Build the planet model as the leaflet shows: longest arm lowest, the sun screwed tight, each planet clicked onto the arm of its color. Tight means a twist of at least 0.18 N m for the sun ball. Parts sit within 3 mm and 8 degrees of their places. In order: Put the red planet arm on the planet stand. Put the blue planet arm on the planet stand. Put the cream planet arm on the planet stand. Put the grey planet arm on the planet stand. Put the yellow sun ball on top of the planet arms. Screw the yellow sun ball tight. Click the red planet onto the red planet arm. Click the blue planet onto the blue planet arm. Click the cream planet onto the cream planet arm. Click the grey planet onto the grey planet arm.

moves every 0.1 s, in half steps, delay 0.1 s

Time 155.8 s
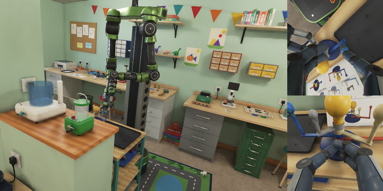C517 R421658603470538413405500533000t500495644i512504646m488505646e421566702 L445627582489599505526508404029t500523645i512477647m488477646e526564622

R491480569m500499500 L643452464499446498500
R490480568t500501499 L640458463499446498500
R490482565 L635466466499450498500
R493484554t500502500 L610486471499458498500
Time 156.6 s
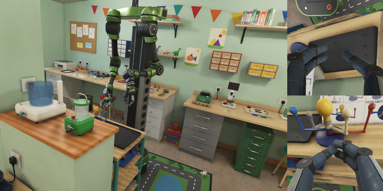C517 R419652622470538413405500533000t500495645i512504646m488504646e427560722 L481620573488599500566508426029t500523645i512477647m488477646e536555647

hold
R498502501m500499500
hold
hold
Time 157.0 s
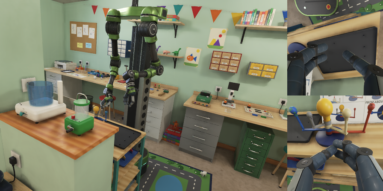C517 R419652622470538412405500533000t500495645i512504646m488504646e427560723 L481621572489599499567507426029t500523645i512477647m488477646e536555647

hold
hold
Rt500502500
hold
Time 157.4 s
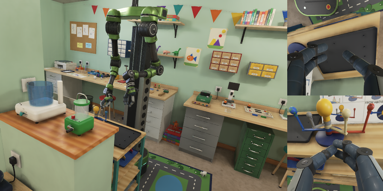C517 R419652622470538412405500533000t500495645i512504646m488504646e428560723 L481621573489599499567507426029t500523645i512477647m488477646e536555647

hold
Rt500502499
hold
Rt500502499
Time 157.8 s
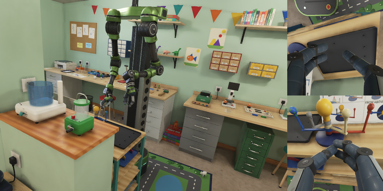C517 R419652622470538412405500533000t500496645i512505646m488504646e428560723 L481621573489599499567507426029t500523645i512477647m488477646e536555647

hold
Rt500503499i500498499
hold
Rt500502499
Ri500498500
done
